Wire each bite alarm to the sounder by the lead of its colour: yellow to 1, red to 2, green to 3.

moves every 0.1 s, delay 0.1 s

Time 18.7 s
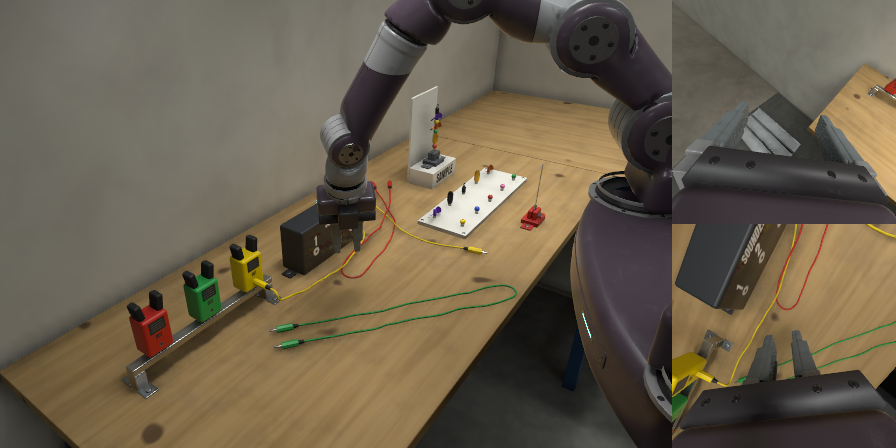C530 R504630461503597526600497497025e541518438 L504598290415553501501500600094e564502305

R537503522502533498500
R536504522502533498500
R536504522501533498500
R535504521501533499500
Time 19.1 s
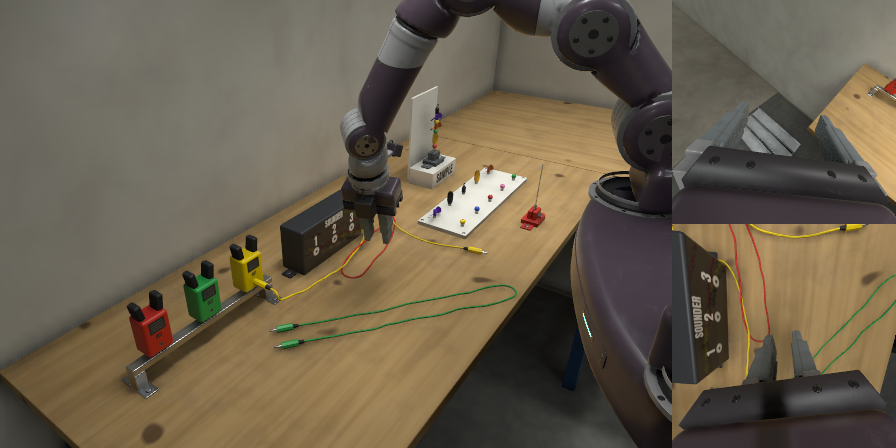C530 R519631470517596522587496450025e544517446 L504598290415553501501500600094e564502305

R535505521502532499500
R535505521502532499500
R534506520501532499500
R533507520501532498500
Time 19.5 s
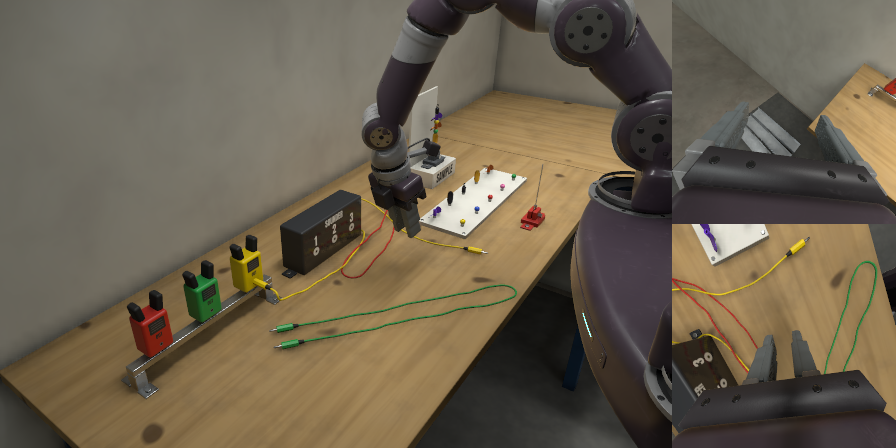C530 R534632479527595513554496416025e549518455 L504598290415553501501500600094e564502305

R533508520501532498500
R533508520502532499500
R533509519502532499500
R532511517502532499500
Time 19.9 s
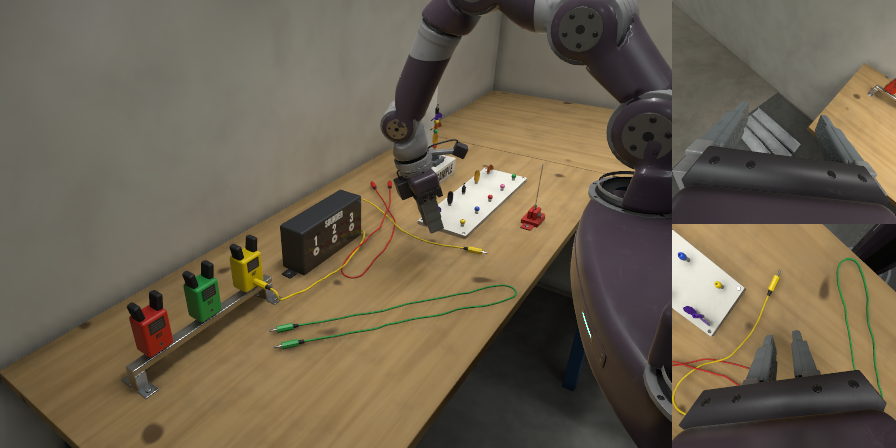C530 R548636488532595500509497400025e555521467 L504598290415553501501500600094e564502305

R530512516502532499500
R525513512501529499500
R519512508501524499500
R512510503501517499500
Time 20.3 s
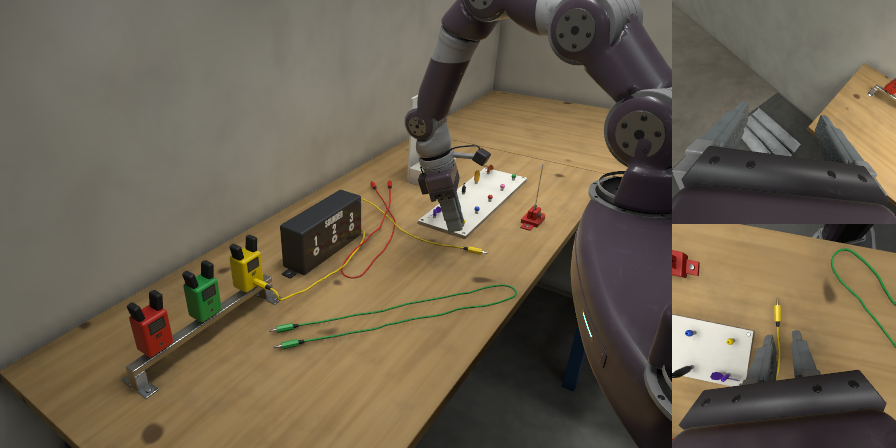C530 R559641494530594487464499407025e562526476 L504598290415553501501500600094e564502305

R506508501501510500500
R503505500501505500500
hold
hold
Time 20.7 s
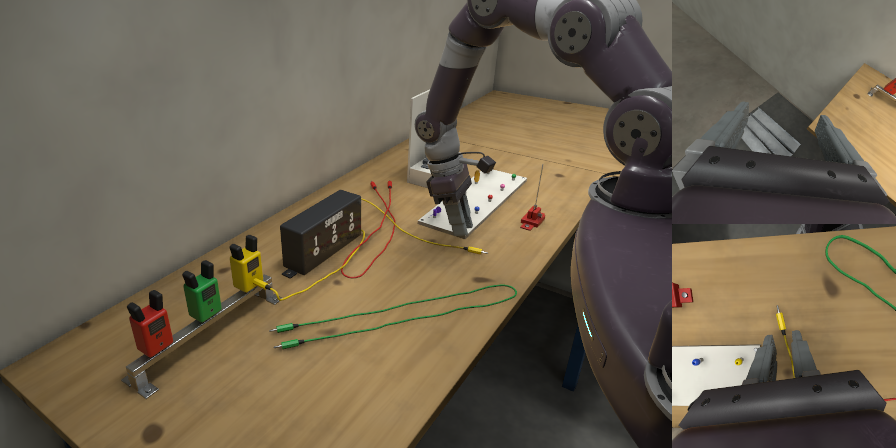C530 R562643494529594484451500413025e563528478 L504598290415553501501500600094e564502305

hold
hold
R500500499
R500500498
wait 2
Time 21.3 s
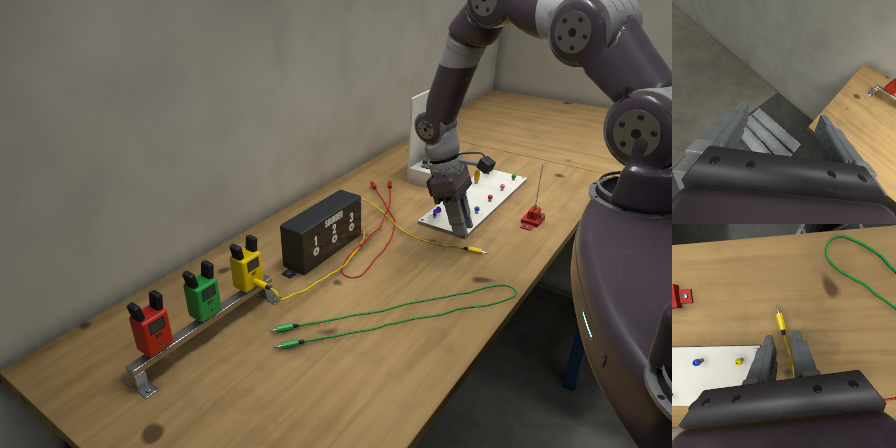C530 R561643494529594484452500412025e563527478 L504598290415553501501500600094e564502305

R500501500
hold
R502503499
R505506498500499500500
R509511497500498500500
R513516496500498500500
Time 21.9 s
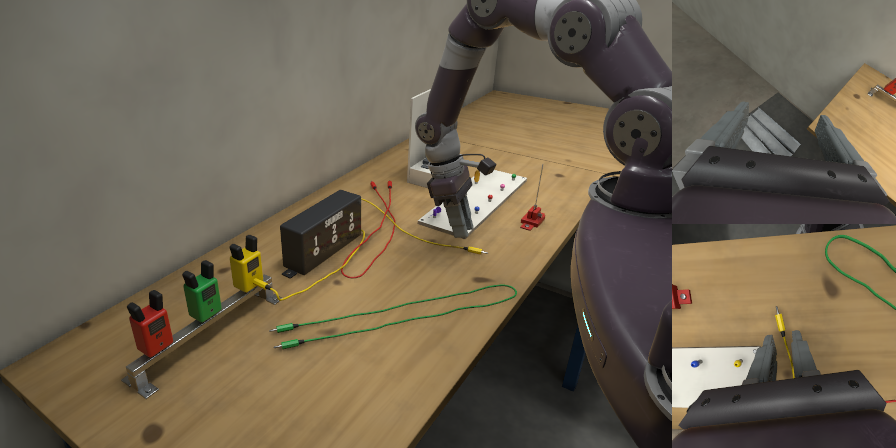C530 R562645494529594484453500412025e563529479 L504598290415553501501500600094e564502305

R512519496500498501500
R509518497500497501500
R506515498500497500500
R503511499
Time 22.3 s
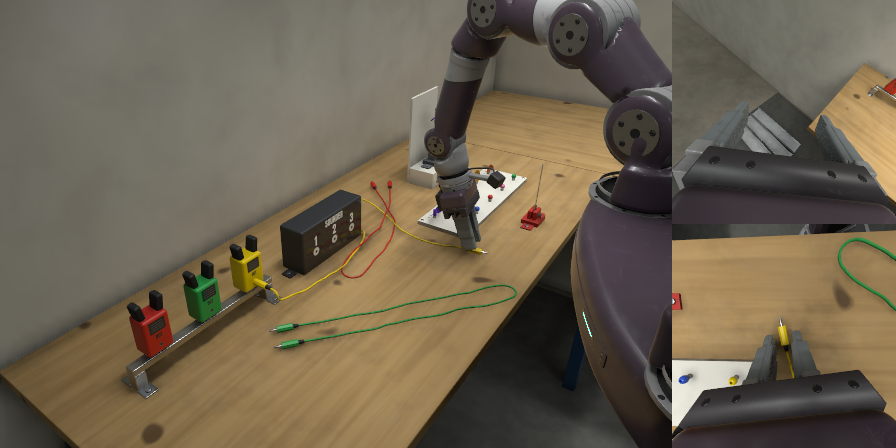C530 R567652492529594485456499410025e563534481 L504598290415553501501500600094e564502305

R501506499
R500503499
R500503499500499500475
hold
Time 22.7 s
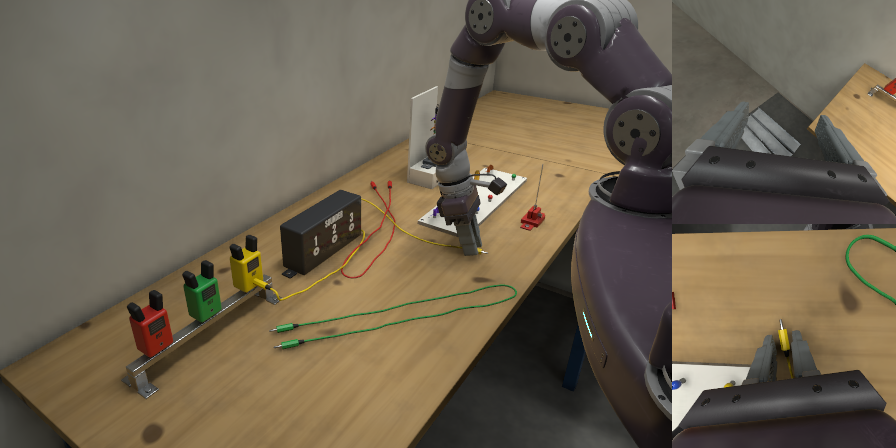C530 R567654492529594486457500410025e563535481 L504598290415553501501500600094e564502305

hold
hold
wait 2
R500499499
R499495499500498500500
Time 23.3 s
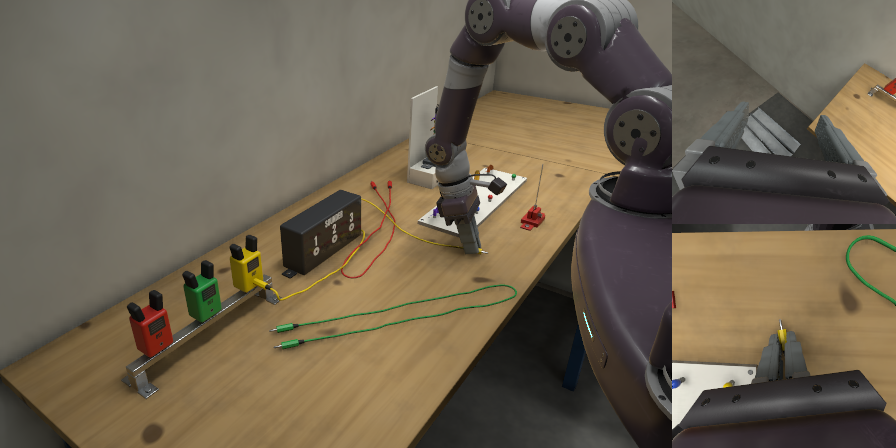C530 R567653492530594486457500410011e563535481 L504598290415553501501500600094e564502305

R496489498500494501500
R492485496499489502500
R486484492499481503500
R482486490499475503500
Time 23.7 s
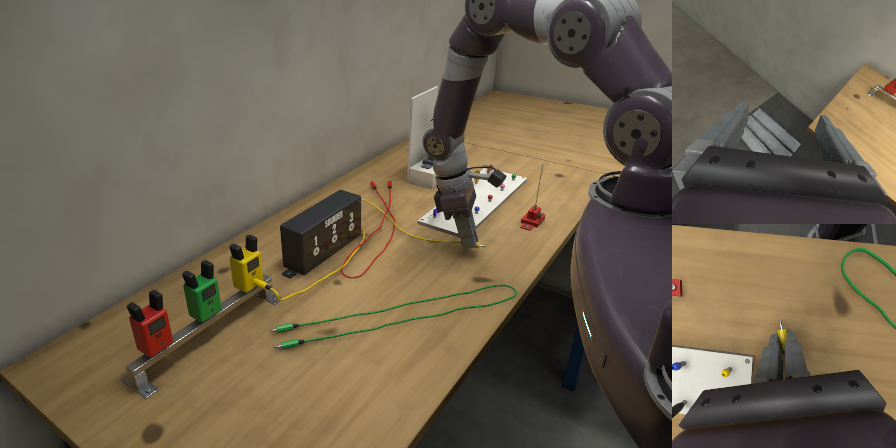C530 R563648490529595490473498404011e561529476 L504598290415553501501500600094e564502305

R479489489499471503500
R477493489498469503500
R476495488498468503500
R476496488499468503500
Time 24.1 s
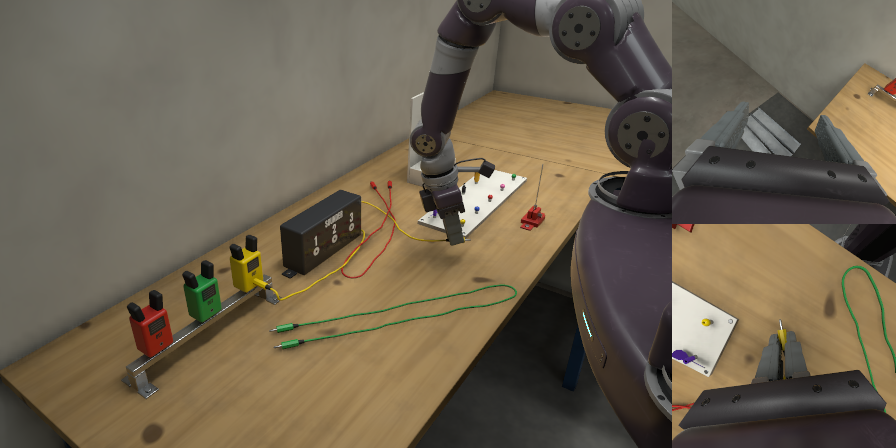C530 R553644486527596501518496402011e555524468 L504598290415553501501500600094e564502305

R476497488499468503500
R475498489499468502500
R475498489499468501500
R475499489500468501500
